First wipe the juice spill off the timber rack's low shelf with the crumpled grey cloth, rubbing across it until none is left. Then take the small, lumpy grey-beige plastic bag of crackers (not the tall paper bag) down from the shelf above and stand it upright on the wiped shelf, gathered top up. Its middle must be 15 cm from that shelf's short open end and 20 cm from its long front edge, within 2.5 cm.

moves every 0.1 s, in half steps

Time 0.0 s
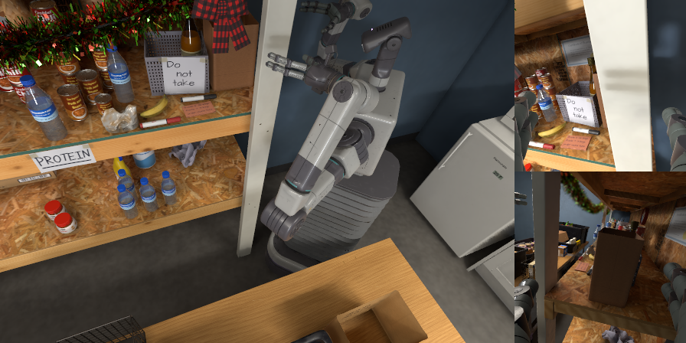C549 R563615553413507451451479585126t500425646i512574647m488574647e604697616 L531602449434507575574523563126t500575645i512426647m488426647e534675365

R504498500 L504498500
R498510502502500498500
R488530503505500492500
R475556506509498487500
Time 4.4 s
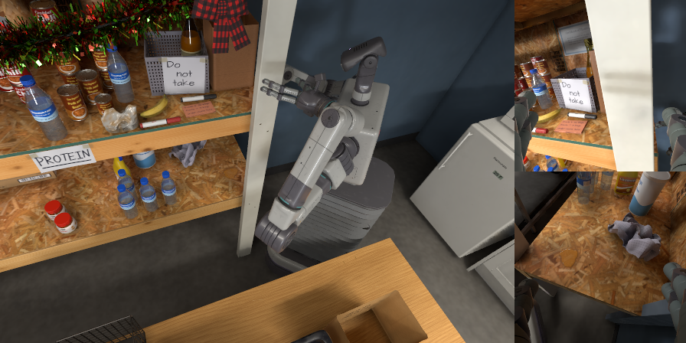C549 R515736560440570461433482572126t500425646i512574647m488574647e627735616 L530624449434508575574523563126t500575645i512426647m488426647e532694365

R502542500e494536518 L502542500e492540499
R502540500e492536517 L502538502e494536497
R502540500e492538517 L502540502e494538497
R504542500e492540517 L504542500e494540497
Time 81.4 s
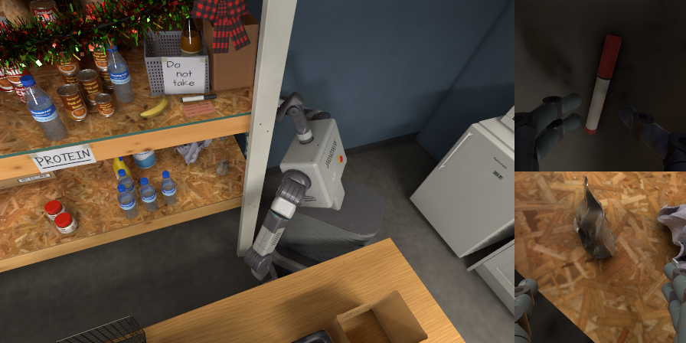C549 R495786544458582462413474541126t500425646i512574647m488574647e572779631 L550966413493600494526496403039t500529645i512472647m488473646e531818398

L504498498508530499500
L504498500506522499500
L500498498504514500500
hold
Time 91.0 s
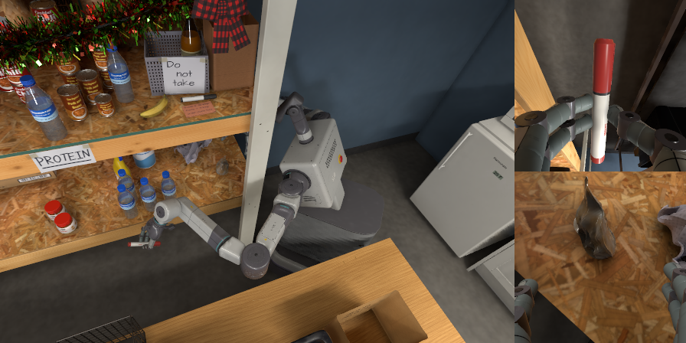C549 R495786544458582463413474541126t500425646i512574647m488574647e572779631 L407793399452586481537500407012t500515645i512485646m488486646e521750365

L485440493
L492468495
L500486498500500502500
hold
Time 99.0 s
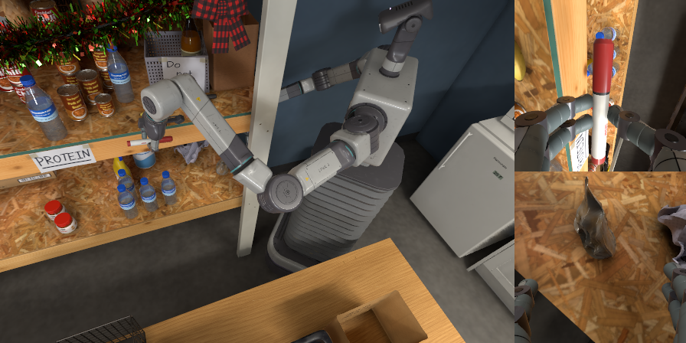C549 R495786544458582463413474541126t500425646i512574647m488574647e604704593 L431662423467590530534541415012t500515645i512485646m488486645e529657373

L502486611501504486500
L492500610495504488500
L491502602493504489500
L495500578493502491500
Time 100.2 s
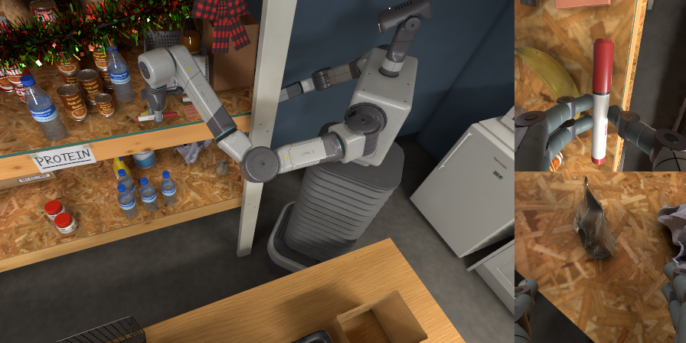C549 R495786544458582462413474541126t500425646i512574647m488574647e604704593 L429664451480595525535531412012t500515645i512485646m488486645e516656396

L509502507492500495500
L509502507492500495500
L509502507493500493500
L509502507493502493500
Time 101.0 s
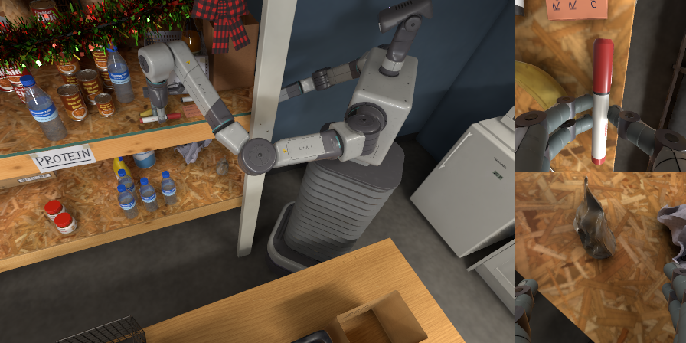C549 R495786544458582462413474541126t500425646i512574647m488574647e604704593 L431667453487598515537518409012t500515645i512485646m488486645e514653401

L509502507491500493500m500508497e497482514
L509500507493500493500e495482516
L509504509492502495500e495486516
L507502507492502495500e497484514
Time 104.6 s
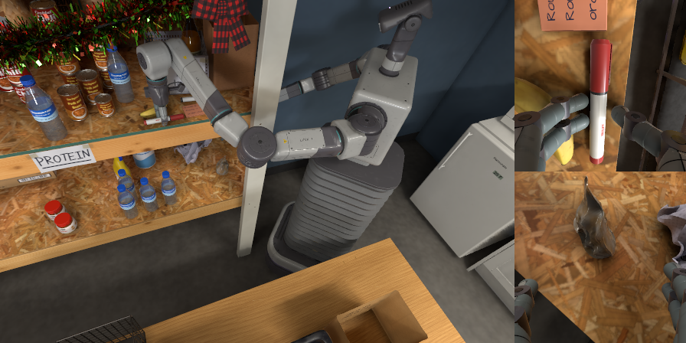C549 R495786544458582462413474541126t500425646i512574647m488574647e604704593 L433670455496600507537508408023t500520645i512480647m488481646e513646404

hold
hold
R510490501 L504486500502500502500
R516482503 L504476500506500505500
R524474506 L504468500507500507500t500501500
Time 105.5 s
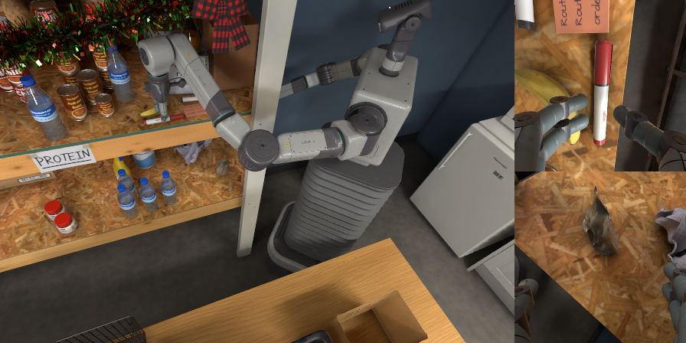C549 R503777545457582463413473541126t500425646i512574647m488574647e611700602 L433663454489598514537517409026t500522645i512479647m488480646e514646399

R541454508 L514486473521498516500t500503500i500497500m500496500
R541452508 L520486460522498520500t500509500i500492500m500491500
R541452510 L523488444520496522500t500514500i500486500m500486500
R541452510 L529492426514492523500t500516500i500483500m500483500
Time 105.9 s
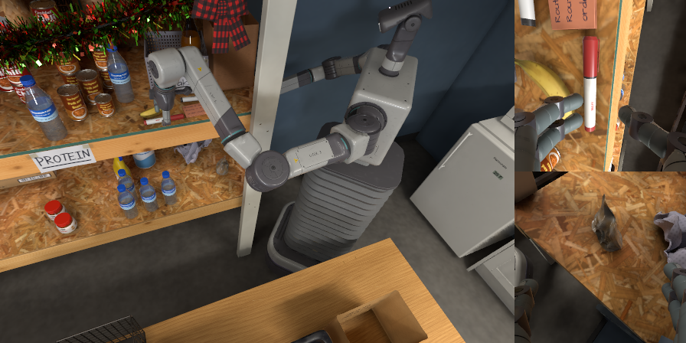C549 R511768547457582463413473541126t500425646i512574647m488574647e618696609 L436661446476593528535535413042t500530645i512472647m488472647e522650382

R539456510 L534498415508490525500t500515500i500484500m500484500
R537458509 L534500407504490526500
R535462509 L535502403502490526500
R532466507 L532502407502490524500
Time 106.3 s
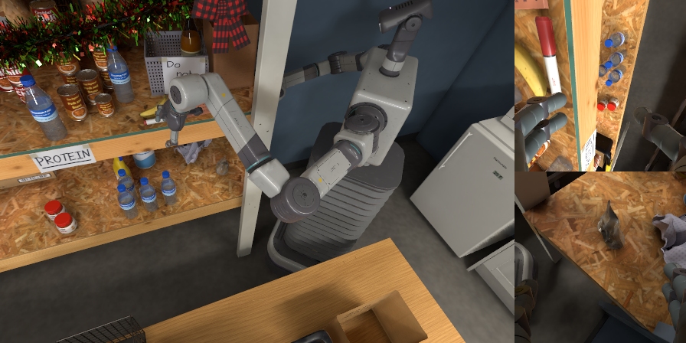C549 R518760549457582463413473541126t500425646i512574647m488574647e624691615 L442661427457585529534545417071t500544645i512457647m488457647e541650361

R526472506 L530502416502490520500
R520478506 L524500434501492516500
R514484505 L518500455501496512500
R508492503 L510500479499498506500
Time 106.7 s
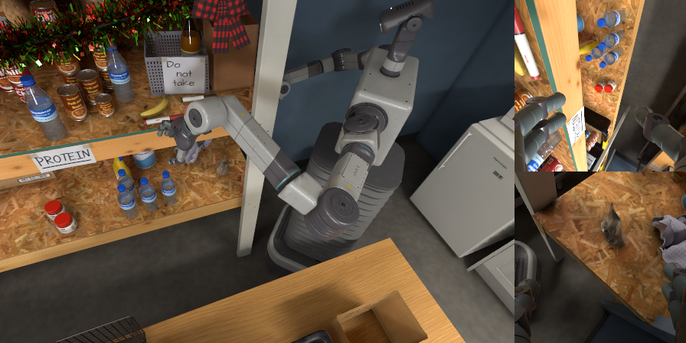C549 R522755550457582463413473541126t500425646i512574647m488574647e628689617 L446661413445579527533549419072t500545645i512456647m488456647e558643350

hold
hold
hold
R504496500 L504494500
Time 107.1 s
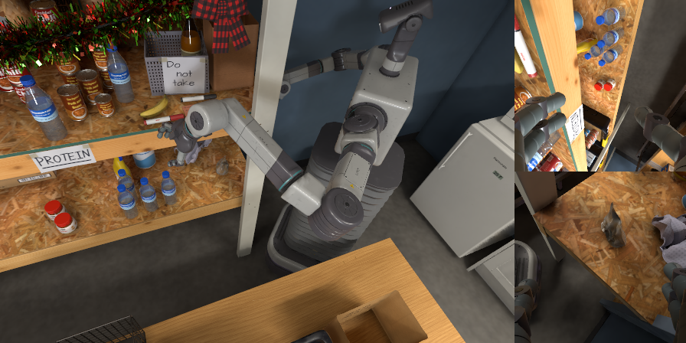C549 R523755550458582462413474541126t500425646i512574647m488574647e628689618 L446662411444579526532550419072t500545645i512456647m488456647e559643349

hold
L506494501
L506494501
hold
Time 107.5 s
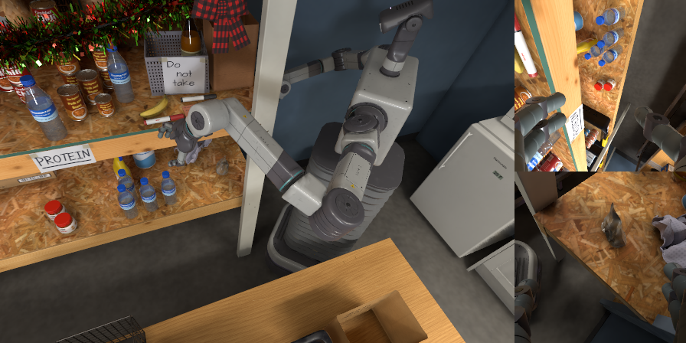C549 R523755550458582462413474541126t500425646i512574647m488574647e628689618 L447661411444579526532550419072t500545645i512456647m488456647e560642349

hold
R502498500
hold
hold
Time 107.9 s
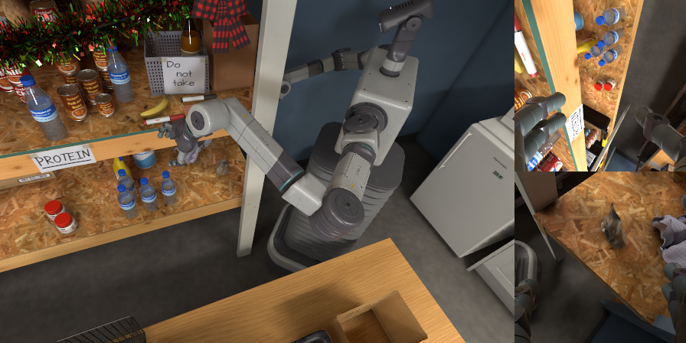C549 R523755550458582462413474541126t500425646i512574647m488574647e628689618 L447661411444579526532550419072t500545645i512456647m488456647e560642349

hold
hold
hold
hold
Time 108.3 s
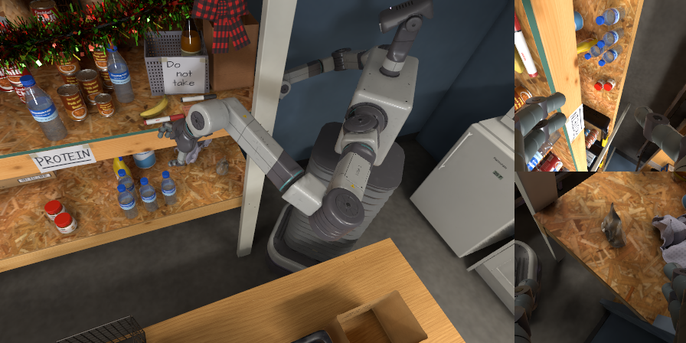C549 R523755550458582462413474541126t500425646i512574647m488574647e628689618 L447661411444579526532550419072t500545645i512456647m488456647e560642349

done
